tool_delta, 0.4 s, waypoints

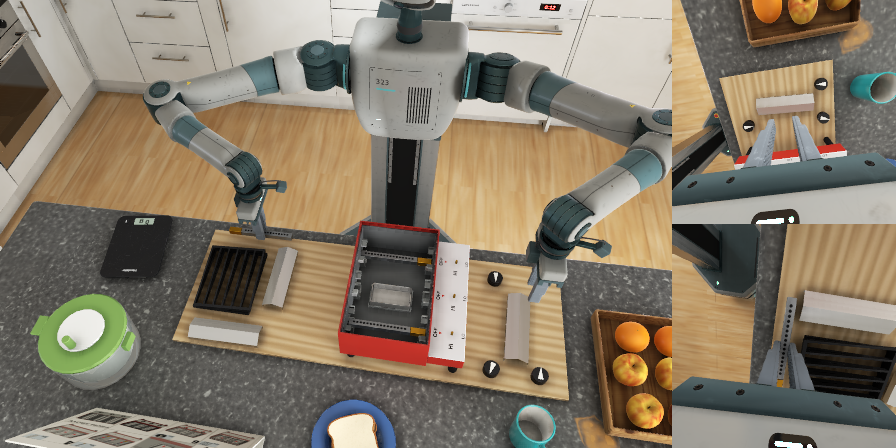R -275 1212 912, 0 100 0, -18 0 -98, 15. L 390 1071 621, 0 100 0, -18 0 -98, 32. Base. Camera 2193, -4 79 61, 100 5 0

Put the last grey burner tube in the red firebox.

R514506392500499531485 L500500500 B500500500
